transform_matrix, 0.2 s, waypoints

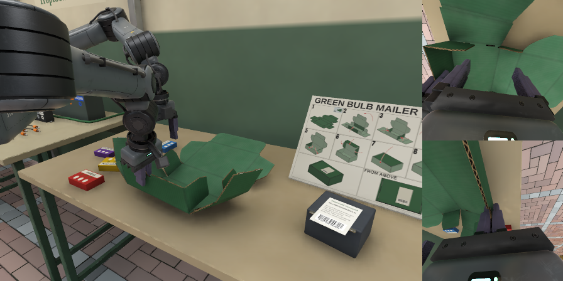R 376 -146 106, -7 33 -94, -81 -57 -14, 7. L 451 -8 160, 0 0 -100, 83 55 0, 94. Base. Camera 374 -795 458, 28 89 -37, 95 -31 -3
right matrix: 0.579 -0.813 -0.070 0.376 -0.756 -0.567 0.327 -0.146 -0.306 -0.136 -0.942 0.106; gripper: 0.007
left matrix: -0.552 0.834 -0.002 0.451 0.834 0.552 -0.005 -0.008 -0.003 -0.004 -1.000 0.160; gripper: 0.094
base: 0.000 0.000 0.000

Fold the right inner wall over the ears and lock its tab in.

right matrix: 0.549 -0.828 -0.114 0.385 -0.777 -0.556 0.295 -0.161 -0.307 -0.073 -0.949 0.087; gripper: 0.000
left matrix: -0.552 0.834 -0.002 0.452 0.834 0.552 -0.004 -0.008 -0.002 -0.004 -1.000 0.160
